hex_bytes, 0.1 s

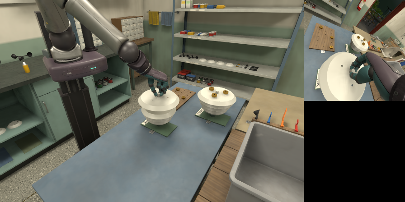R 19 368 682, 4 100 1, 94 -4 34, 6, tips 15 36 124, 24 57 125, 6 58 125, -10 42 56, -22 42 51. Base. Camera 577, -1 51 86, 100 3 0

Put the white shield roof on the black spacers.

81C80D8507FC8017EEFFF800800800800800800800800800800800800800800800800800800
